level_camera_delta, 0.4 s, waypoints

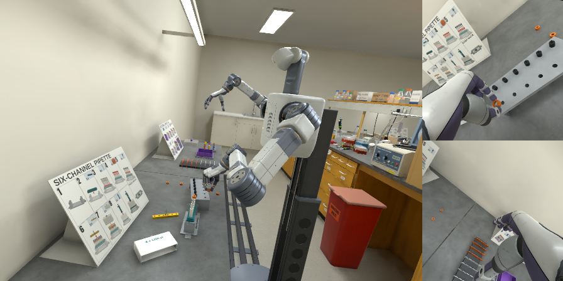R 36 102 1435, 0 100 0, -100 0 -2, 96, tips 15 -12 123, 21 106 124, 4 106 125, -13 107 122, -28 104 102. L 44 458 979, -1 100 0, 100 1 6, 4, tips 15 -34 124, 16 -60 125, 6 -45 65, -10 -42 58, -22 -41 52. Base. Camera 565, 3 22 98, 99 -12 0

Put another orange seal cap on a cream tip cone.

R500500500500500500500 L457463419499499502496t501493498i501506498m500500500r500500500l500500500 B500500500
